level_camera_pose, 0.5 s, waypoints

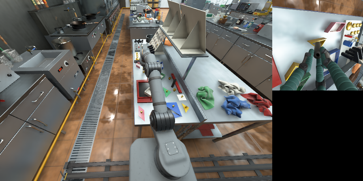R 91 582 868, 6 80 59, -71 -38 60, 22. Base. Camera 1508, 0 75 66, 100 0 0
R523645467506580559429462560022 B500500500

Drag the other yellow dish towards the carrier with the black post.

R524643447503593536430476568012
